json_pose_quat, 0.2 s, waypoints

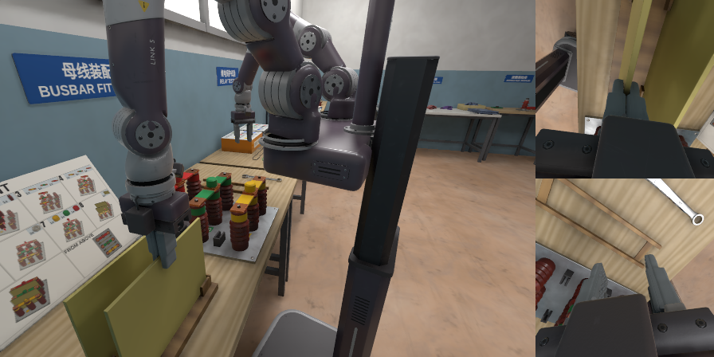R 466 -210 1081, 1 0 -100, -51 -86 -1, 47. L 162 467 1052, 0 0 -100, 97 25 0, 5. Base. Camera -165 682 1351, 45 -80 -39, -87 -50 1
{"right": {"position": [0.466, -0.210, 1.081], "rotation": [0.001, -0.964, 0.267, -0.005], "gripper": 0.047}, "left": {"position": [0.162, 0.467, 1.052], "rotation": [0.000, 0.612, 0.791, 0.002], "gripper": 0.005}, "base": [0.000, 0.000, 0.000]}

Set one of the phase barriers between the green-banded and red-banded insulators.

{"right": {"position": [0.466, -0.211, 1.081], "rotation": [0.002, -0.964, 0.266, -0.003]}, "left": {"position": [0.161, 0.468, 1.081], "rotation": [-0.001, 0.616, 0.788, 0.004], "gripper": 0.001}, "base": [0.000, 0.000, -0.001]}
